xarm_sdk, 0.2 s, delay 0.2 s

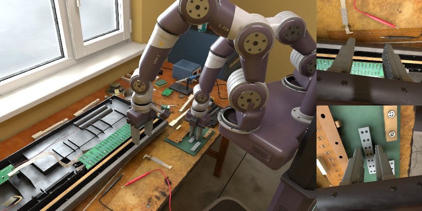R 303 93 783, 0 0 -100, -96 -28 0, 23. L 286 401 948, 0 0 -100, -17 98 0, 50. Base. Camera -272 793 1553, 63 -52 -57, -62 -79 4
right.set_servo_cartesian([303.0, 93.5, 782.9, 180.0, 0.0, -74.0])
right.set_gripper_position(209)
left.set_servo_cartesian([285.5, 400.6, 947.8, -180.0, -0.2, -169.9])
left.set_gripper_position(455)
base.move(0.0, 0.0, 0.0)

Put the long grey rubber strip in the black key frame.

right.set_servo_cartesian([302.7, 93.2, 782.4, 179.9, -0.1, -74.0])
right.set_gripper_position(137)
base.move(0.0, -0.1, 0.0)
